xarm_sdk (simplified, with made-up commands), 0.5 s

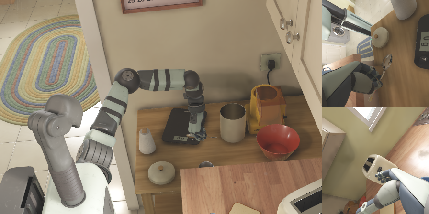R 466 -89 358, 36 93 12, 86 -28 -42, 81, tips 13 -10 103, 18 89 104, 3 90 105, -11 90 102. L 437 469 133, 48 6 -87, 56 75 35, 0, tips 12 -35 104, 20 -46 104, 5 -45 105, -8 -36 47. Camera 381 -739 1337, -6 76 -65, 99 -1 -10
right.set_servo_cartesian([466.2, -89.5, 358.1, -74.2, -64.1, -35.4])
right.set_gripper_position(850)
right.move_thumb(12.5, -10.3, 103.3)
right.move_index(17.8, 89.0, 104.3)
right.move_middle(3.3, 89.6, 105.3)
right.move_ring(-10.6, 89.9, 102.2)
left.set_servo_cartesian([437.0, 469.3, 133.5, 158.0, 19.3, 136.0])
left.set_gripper_position(0)
left.move_thumb(12.0, -35.2, 103.7)
left.move_index(19.8, -46.4, 104.5)
left.move_middle(5.0, -45.0, 104.5)
left.move_ring(-8.5, -35.8, 47.2)

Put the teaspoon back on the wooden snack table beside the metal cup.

right.set_servo_cartesian([466.6, -89.4, 358.0, -74.1, -64.1, -35.5])
left.set_servo_cartesian([410.7, 447.1, 50.2, 169.3, 2.5, 143.3])
left.move_thumb(12.5, -52.3, 95.7)
left.move_index(18.3, -39.0, 101.6)
left.move_middle(4.4, -37.4, 100.4)
left.move_ring(-8.4, -35.9, 47.2)
